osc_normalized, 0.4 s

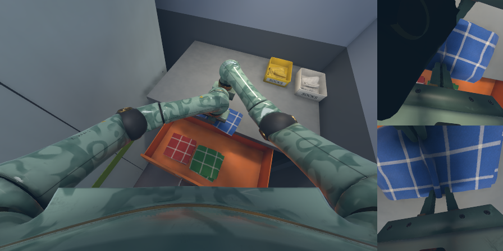R 585 -173 815, -1 -1 -100, 46 89 -1, 24. L 478 -128 822, 26 -13 -96, -44 -90 0, 3. Base. Head 0 60. Camera 132 0 1357, 50 0 -87, 0 -100 0

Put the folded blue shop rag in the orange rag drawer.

[-0.016, -0.023, 0.000, -0.005, -0.007, 0.002, 0.73, 0.000, 0.000, 0.000, 0.000, 0.000, 0.000, 1.00, 0.000, 0.000, 0.000, 0.000, 0.000]
